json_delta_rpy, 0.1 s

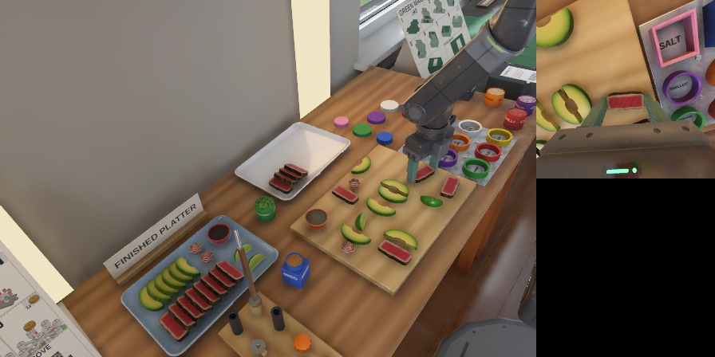R 454 -106 30, 0 0 -100, -34 -94 0, 66. Base. Camera 245 641 693, 53 -52 -67, -77 -63 -12

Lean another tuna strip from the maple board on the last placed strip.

{"arm": {"position": {"x": 0.5, "y": 0.1, "z": 8.9}, "grip": 0.57}}
